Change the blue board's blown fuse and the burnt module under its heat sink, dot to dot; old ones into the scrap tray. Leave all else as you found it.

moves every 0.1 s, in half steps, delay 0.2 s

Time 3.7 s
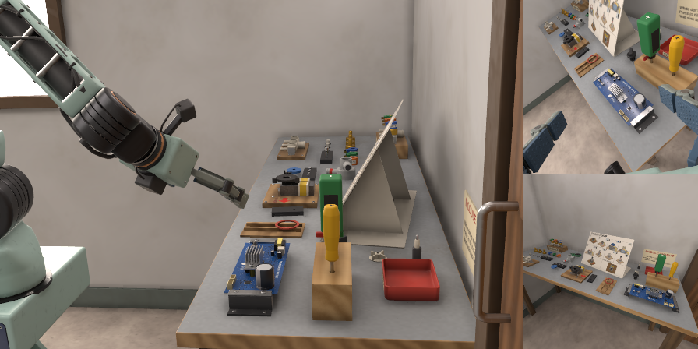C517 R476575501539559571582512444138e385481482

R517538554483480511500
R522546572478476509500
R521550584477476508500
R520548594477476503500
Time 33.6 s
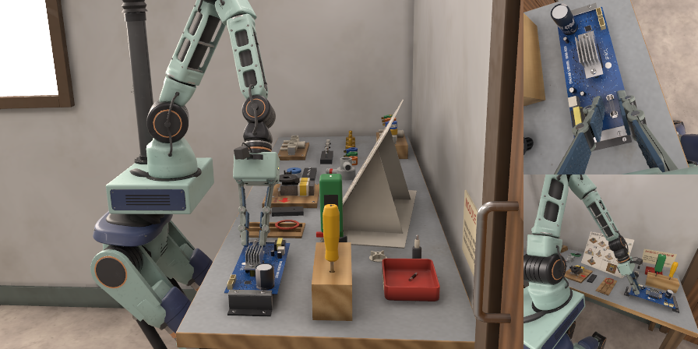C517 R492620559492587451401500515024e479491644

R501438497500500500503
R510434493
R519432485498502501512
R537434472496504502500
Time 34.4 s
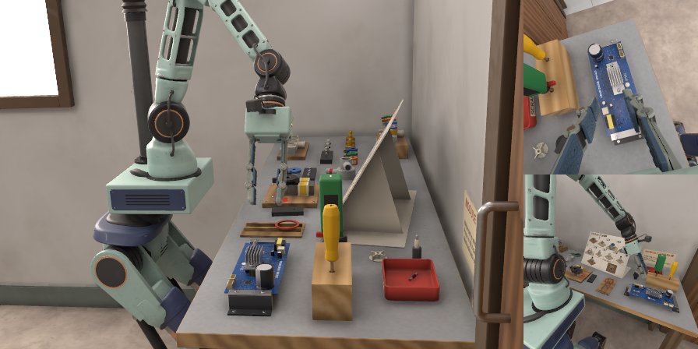C517 R502593552490586450402499517046e461484644

R578432477504500498514e544516497
R579430488507500496500
R579432495508498498504
R572438503508496498500
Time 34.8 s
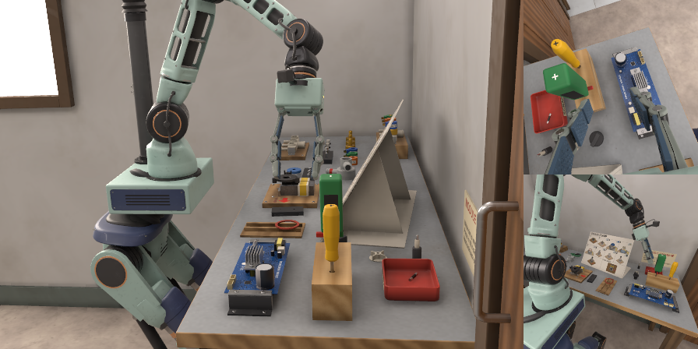C517 R518578546490587453402499519067e470487642

R563448508509496495500
R548460509507496496500
R532472506505496497500
R517488502
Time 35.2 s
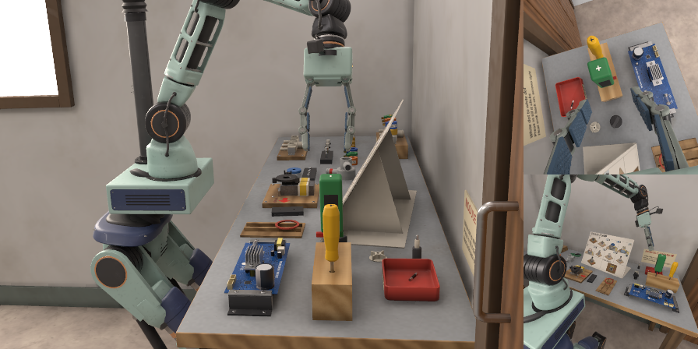C517 R533565547493591458401500517067e477490640

hold
hold
hold
R497514495
R493530488
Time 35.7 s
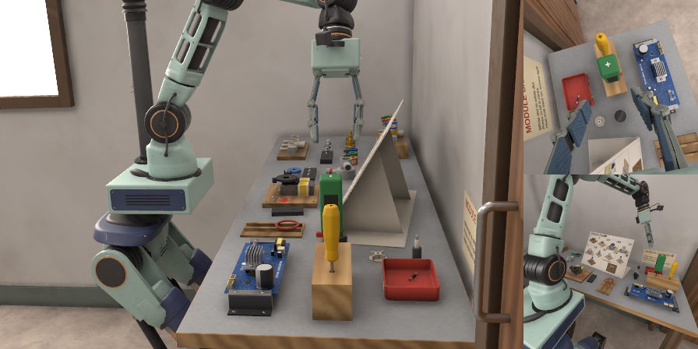C517 R536563548494591460401500515067e479491638

R492548480
R489560474500498500500
R487568471
R487570471500498500500
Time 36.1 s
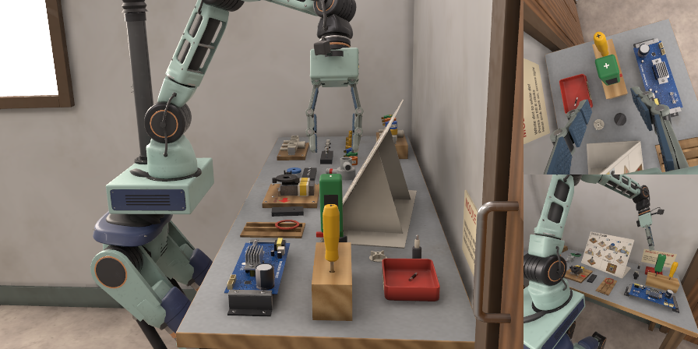C517 R535569545494591460401500515067e480492637

R490568472
R492568472e527520483
R494568471e529522482
R494566471e527524479
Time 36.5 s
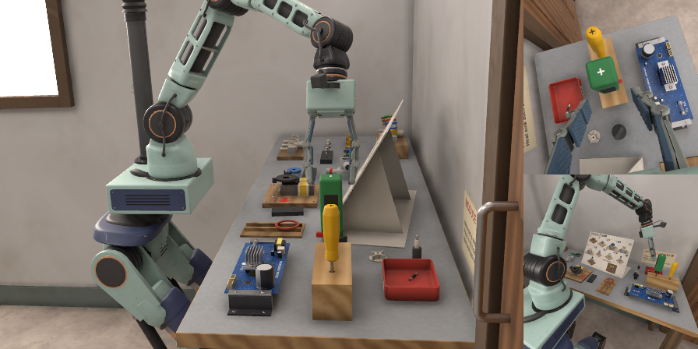C517 R532583539494591460401500514067e484495633

R496568471e525524475
R496562471e525526474
R505546479e521522480
R513528486e518518486
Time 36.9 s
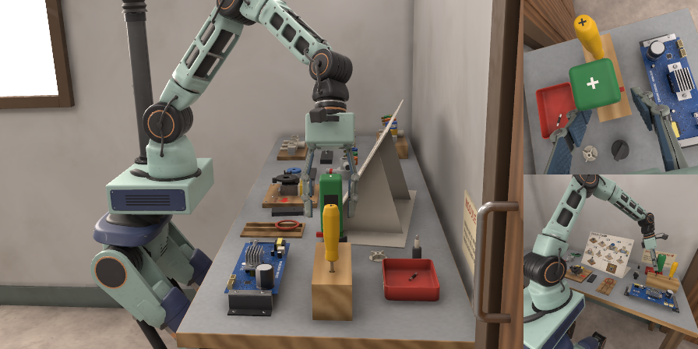C517 R531597534494591460401500514067e491501628

R519518492e516516492
R519516497e513514495
R515510499e508508498
Re503502501
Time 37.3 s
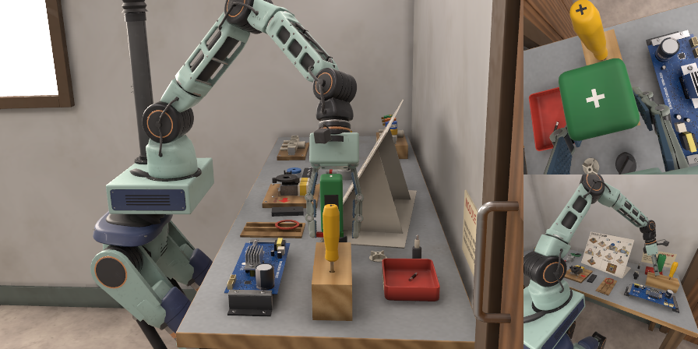C517 R532606529494591460401500514068e495505625

hold
hold
hold
R498496501504500500500
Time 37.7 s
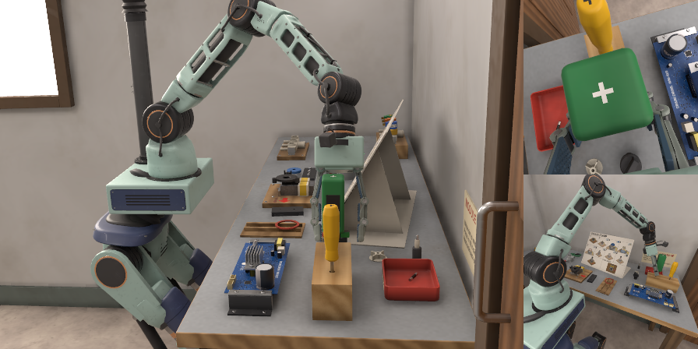C517 R535607529494591460401500514067e497506624

R497492499511500499497
R495486496519500497500
R493482495525500496497
R491476496529500496500
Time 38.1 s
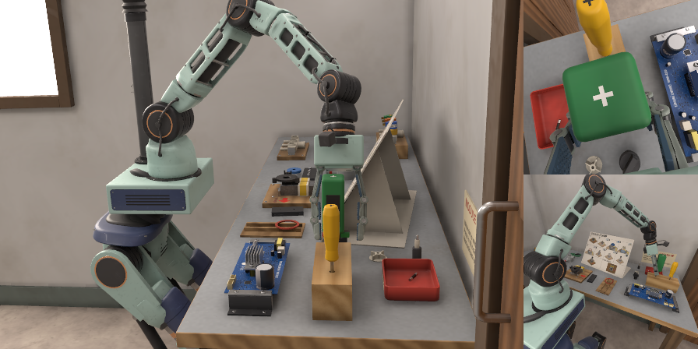C517 R535607529494593463401500514065e496506623

R492476497531500495500
R492476497531500495500
R492478497529500496500
R495484498521500498500
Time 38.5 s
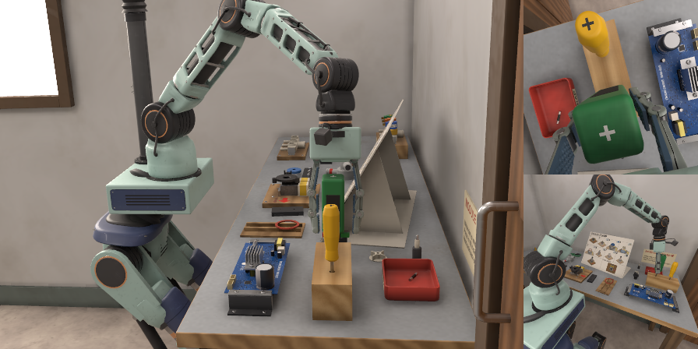C517 R533602528498598482401500514062e491507612

R496490497514500497497
hold
R499500498502500499500
R501500502
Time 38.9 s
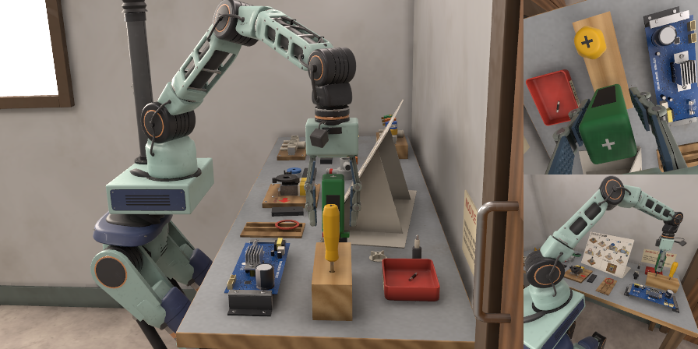C517 R532598528500600499401500513062e489511603

R500500500500500500460
R500500500500500500460
R500500500500500500460
R500500500500500500460
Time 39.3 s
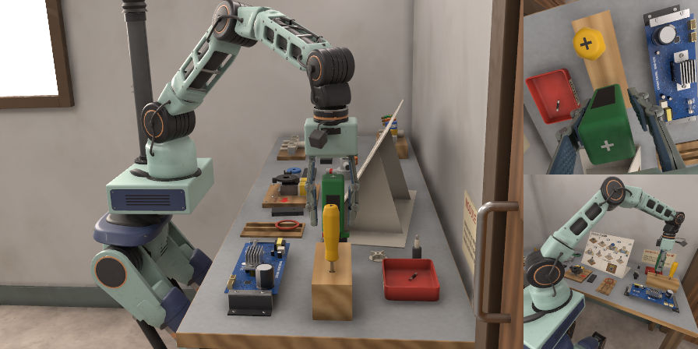C517 R532598528500600500401500513053e489511602

R500500500500500500490
R500500500500500500490
R500500500500500500490
hold
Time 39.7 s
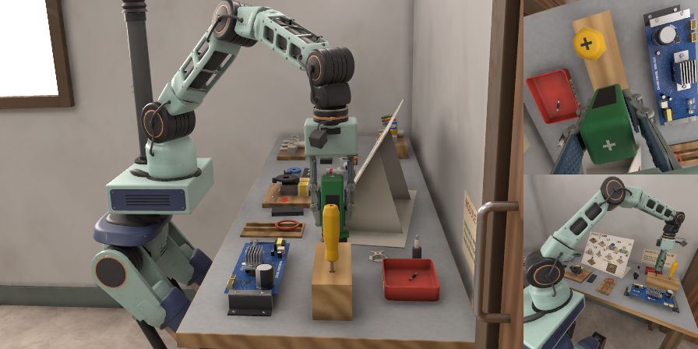C517 R532598528501600500401501513041e488511602

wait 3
R500486500
R500470500
R500448500
R500434500
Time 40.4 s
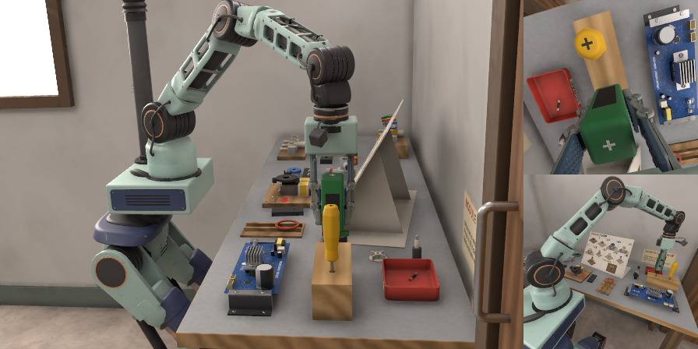C517 R532596528500600500401500513041e488511602

R500428500
R497428499
R489432501500504500500
R478436505500510500500e491486509
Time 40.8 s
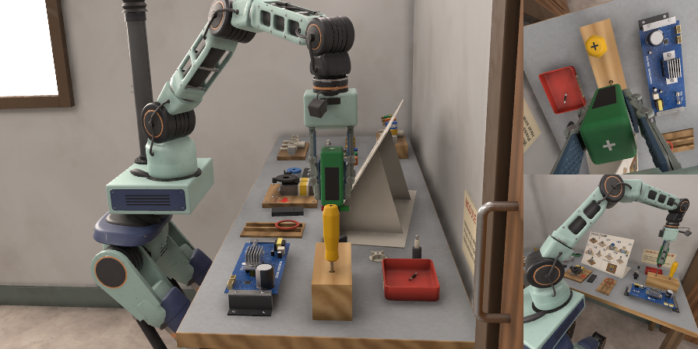C517 R532583528501600500401501513041e486509603

R454444511500520500500
R431450518500528500500
R415466524501534502500
R414484529501536502500
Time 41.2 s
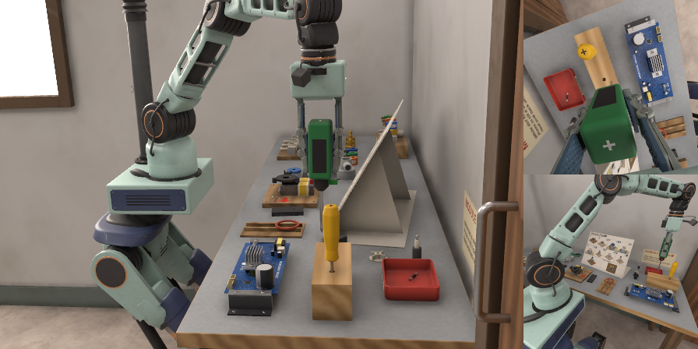C517 R527571529501600500402501521041e483505606

R418506534501534502500
R419518540501532502500
R428530540501528502500
R444532532501522502500
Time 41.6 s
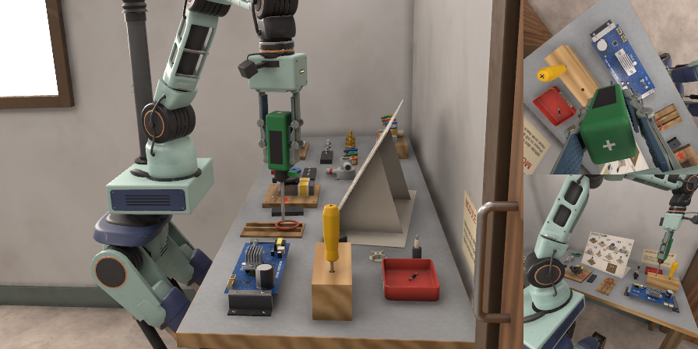C517 R506569536501600500412501548041e473494615

R460528523501516502500
R473520517501512502500
R487508509
R497500504500502500500
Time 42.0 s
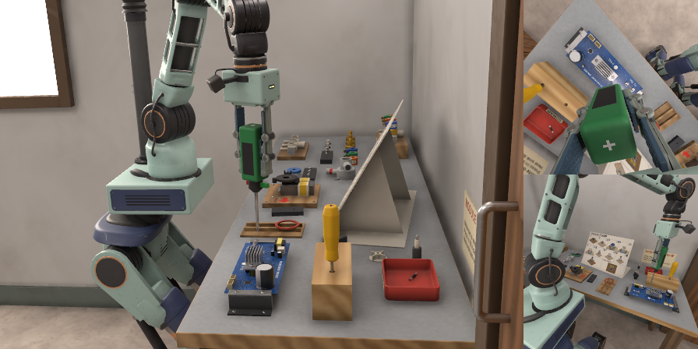C517 R495575542500600500421500561041e465489623

R500498500
hold
R500500500
R504510498
R505522497
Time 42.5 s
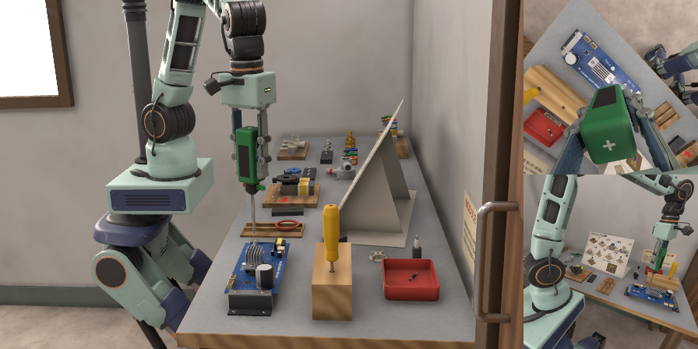C517 R494576543500600500422500563041e464488624

R505528497
R503530501
R500524500
R500516500
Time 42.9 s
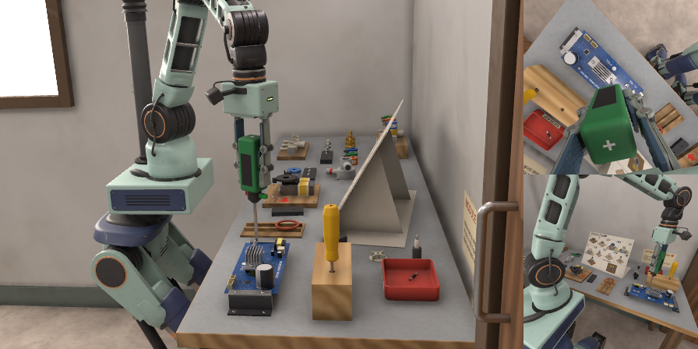C517 R495581543500600500422500563041e466489622

R498514501
R498514501
R500512500
R502512499
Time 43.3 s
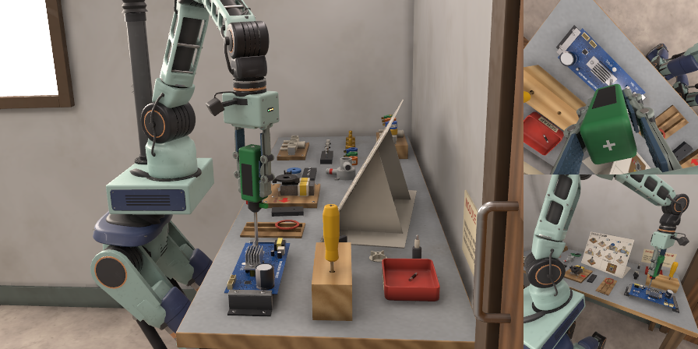C517 R495586543500600500422500563041e467490621

R502514499
hold
hold
hold
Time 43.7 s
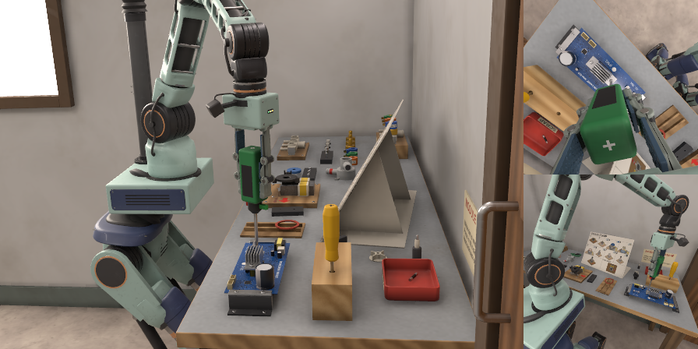C517 R495586543500600501422500563041e467490621

hold
hold
hold
R500514500
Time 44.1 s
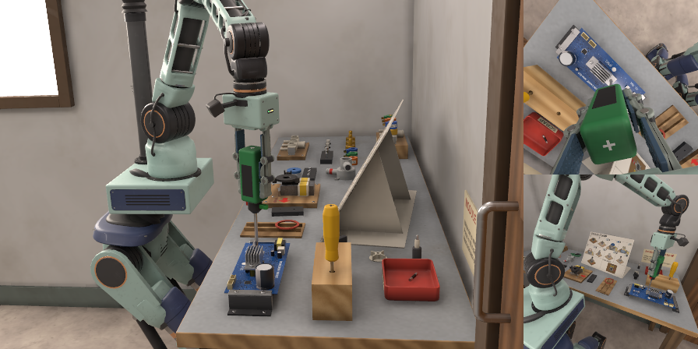C517 R495586543500600501422500563041e467490621

hold
hold
R502514499
hold
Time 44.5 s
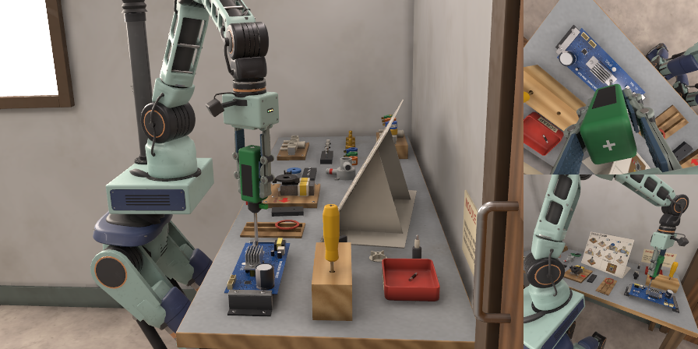C517 R495586543500600500422500563041e467490621

hold
hold
R499514498
hold
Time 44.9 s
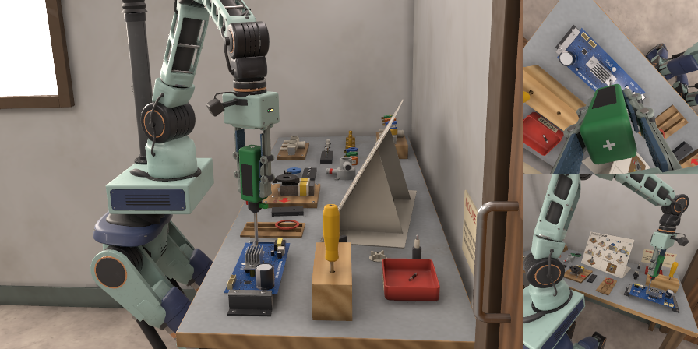C517 R495586543500600500422500563041e467490621

hold
R502514499
hold
hold
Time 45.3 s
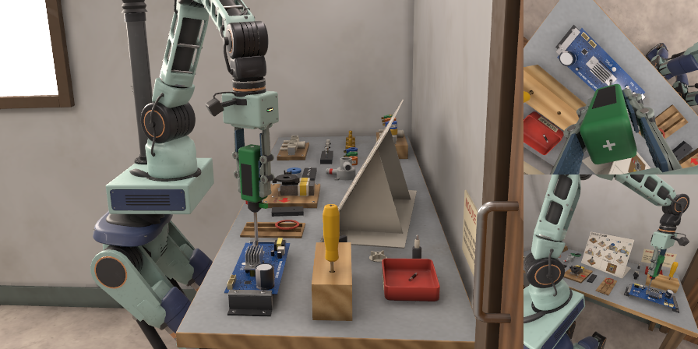C517 R495586543500600501422500563041e467490621

hold
hold
hold
R500512500
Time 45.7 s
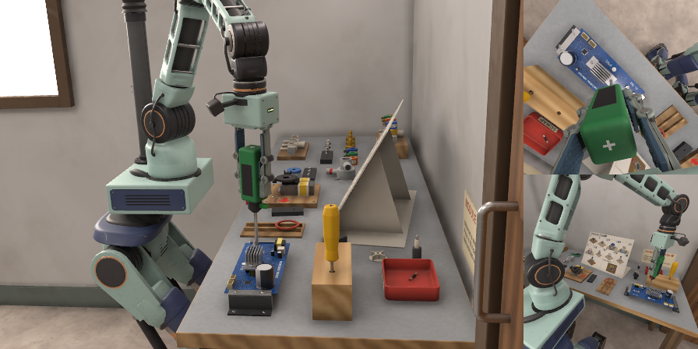C517 R495586543500600501422500563041e467490621

hold
hold
hold
hold
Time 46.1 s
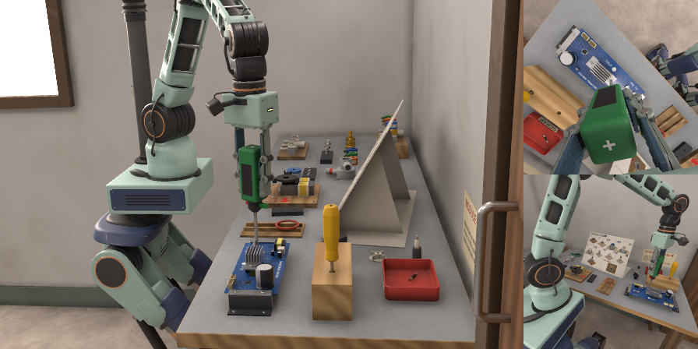C517 R495586543500600500422500563041e467490621

hold
hold
hold
hold
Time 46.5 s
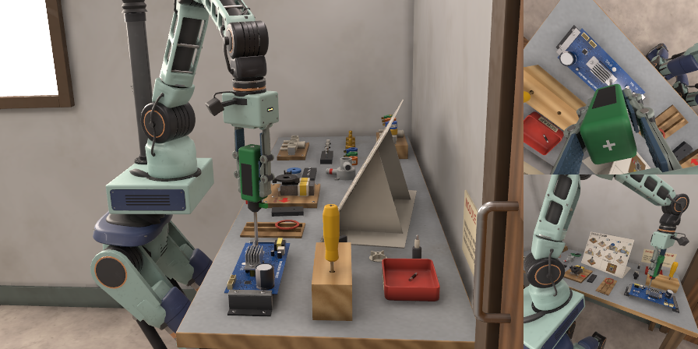C517 R495585543500600500422500563041e467490621

hold
hold
hold
hold
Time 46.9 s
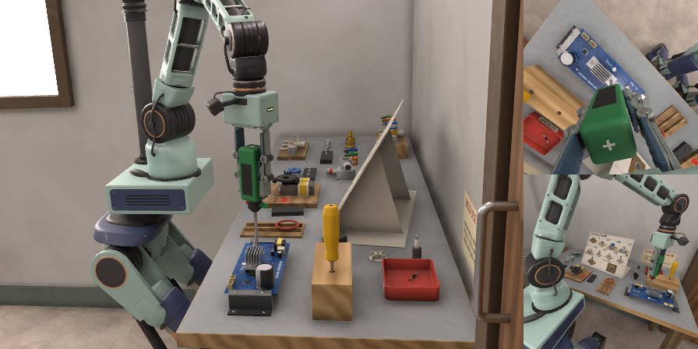C517 R495585543500600500422500563041e467490621

hold
hold
hold
R502502499
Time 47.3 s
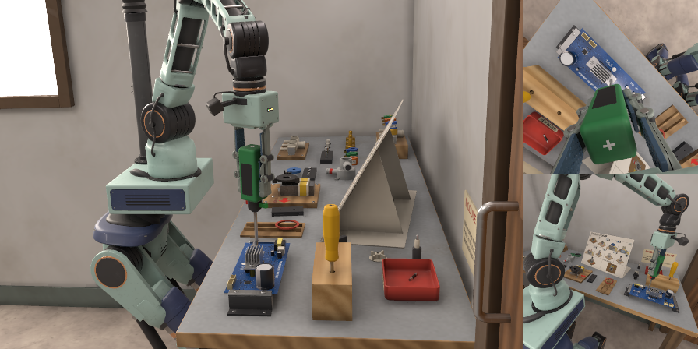C517 R495585543500600500422500563041e467490621

R502488499
R502470499e500496509
R499456494
R496466475
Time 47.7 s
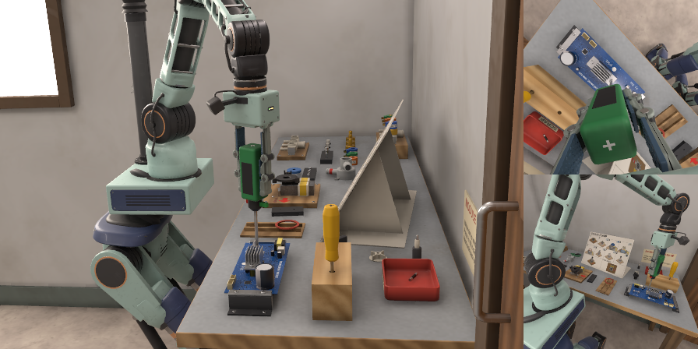C517 R495584543500600501422500563041e466490621

R491480453
R490492438
R492498437
R494512449
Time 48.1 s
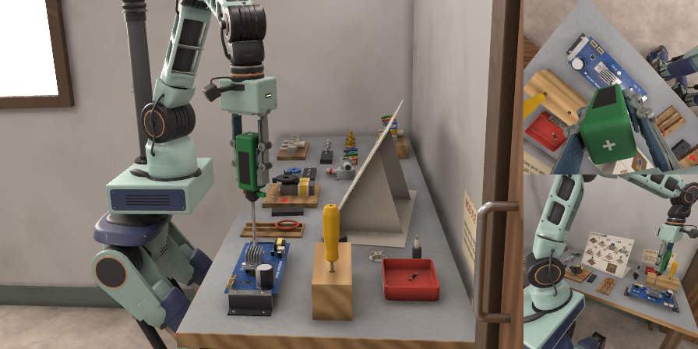C517 R494578536500600500422500563041e468491619

R494524467
R496528484
R501524497
R501520502
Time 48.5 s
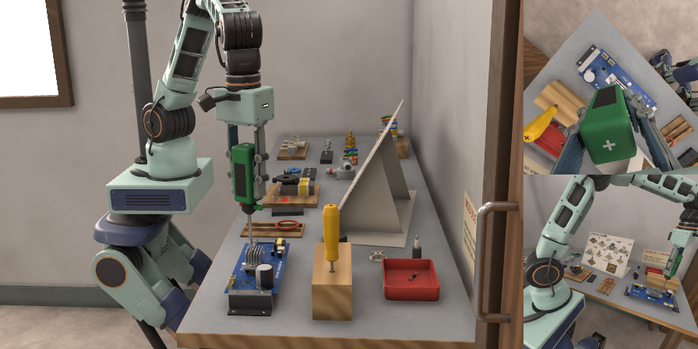C517 R492581526500600500422500563041e472496610

R500518500
R498518501
R498516501
hold
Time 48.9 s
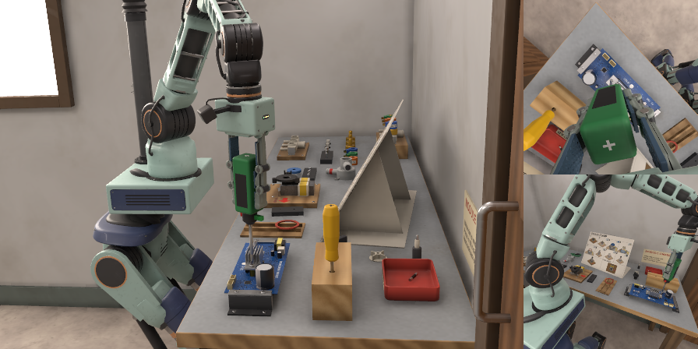C517 R492586526500600500422500563041e473497609

hold
hold
hold
hold
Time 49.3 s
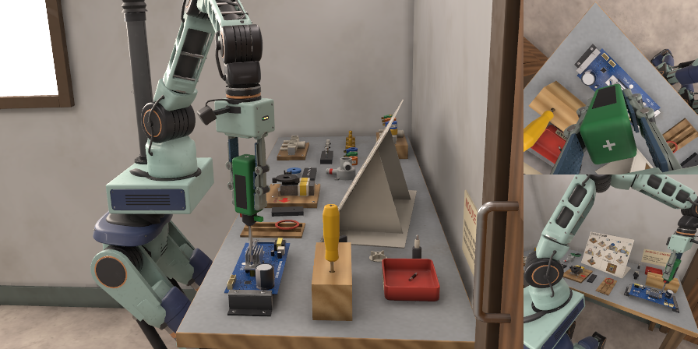C517 R492586526500600500422500563041e473497609

hold
hold
hold
hold
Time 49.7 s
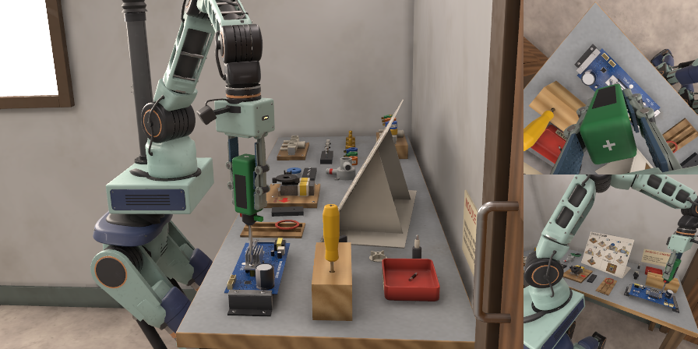C517 R492586526500600500422500563041e473497609

hold
hold
hold
hold
